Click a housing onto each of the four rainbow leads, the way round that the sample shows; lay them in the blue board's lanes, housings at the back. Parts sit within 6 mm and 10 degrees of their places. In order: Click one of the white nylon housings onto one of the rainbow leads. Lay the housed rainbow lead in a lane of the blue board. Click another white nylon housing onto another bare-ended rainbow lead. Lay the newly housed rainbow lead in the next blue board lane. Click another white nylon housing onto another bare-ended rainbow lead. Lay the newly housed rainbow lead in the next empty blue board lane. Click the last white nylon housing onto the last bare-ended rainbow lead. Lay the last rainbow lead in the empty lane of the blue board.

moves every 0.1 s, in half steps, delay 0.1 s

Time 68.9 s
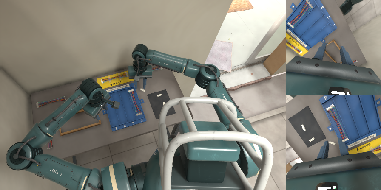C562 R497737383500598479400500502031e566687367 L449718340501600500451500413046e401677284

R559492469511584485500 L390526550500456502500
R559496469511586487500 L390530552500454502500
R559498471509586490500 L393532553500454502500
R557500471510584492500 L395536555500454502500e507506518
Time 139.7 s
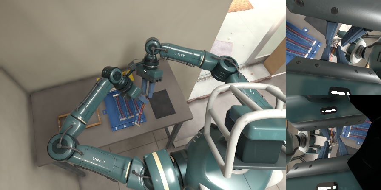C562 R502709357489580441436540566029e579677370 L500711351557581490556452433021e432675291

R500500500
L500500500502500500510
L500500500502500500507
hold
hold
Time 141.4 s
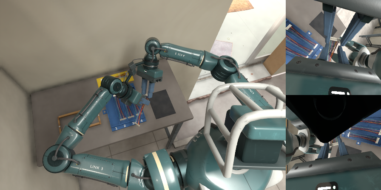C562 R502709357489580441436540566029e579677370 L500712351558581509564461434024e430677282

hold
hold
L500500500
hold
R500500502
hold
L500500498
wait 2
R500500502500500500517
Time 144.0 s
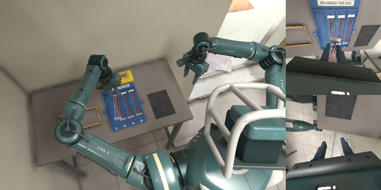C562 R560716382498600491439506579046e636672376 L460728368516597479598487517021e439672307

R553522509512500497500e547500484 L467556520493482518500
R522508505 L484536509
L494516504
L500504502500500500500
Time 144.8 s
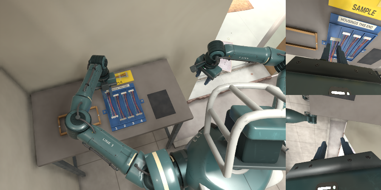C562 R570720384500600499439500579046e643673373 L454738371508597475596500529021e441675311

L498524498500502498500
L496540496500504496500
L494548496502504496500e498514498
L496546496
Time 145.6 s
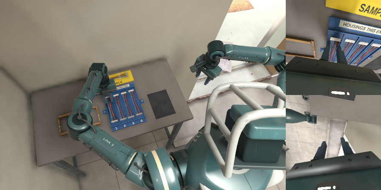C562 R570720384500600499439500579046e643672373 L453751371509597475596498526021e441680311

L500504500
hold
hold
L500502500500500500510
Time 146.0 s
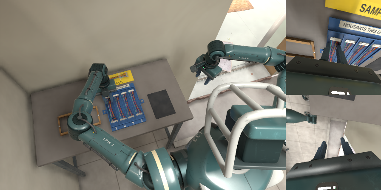C562 R570720384500600499439500579046e643672373 L453751371509597475596498526021e441680312

hold
hold
hold
L498500498
L498488498
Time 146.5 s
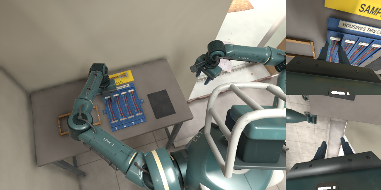C562 R570720384500600499439500579046e643672373 L453751371509597475597498526031e441680312

L500470500500500500529
L502444502
L502424502
L500412500
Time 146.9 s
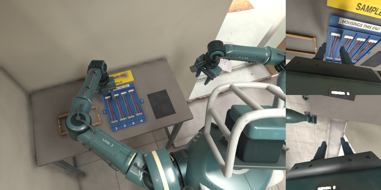C562 R570720384500600499439500579046e643672373 L453743371509597476597498526048e441678311

L498410500e502458494
L500424500
L500444502
R500500500 L500470500
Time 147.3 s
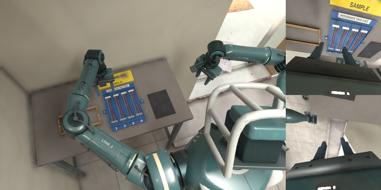C562 R570720384500600499439500579046e643673373 L453726371509597476597498526060e441670309

L500492500
hold
hold
hold
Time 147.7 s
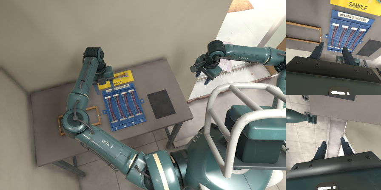C562 R570720384500600499439500579046e643673373 L453724371509597476597498526060e441669309

hold
hold
hold
hold
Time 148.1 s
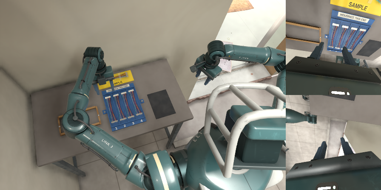C562 R570721384500600499439500579046e643673373 L453724371509597475597498526060e441669309

hold
hold
hold
hold
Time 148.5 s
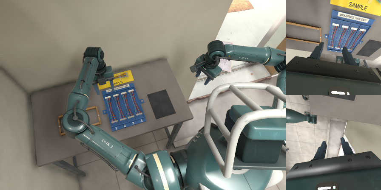C562 R570721384500600499439500579046e643673373 L453724371509597475597498526060e441669309

done
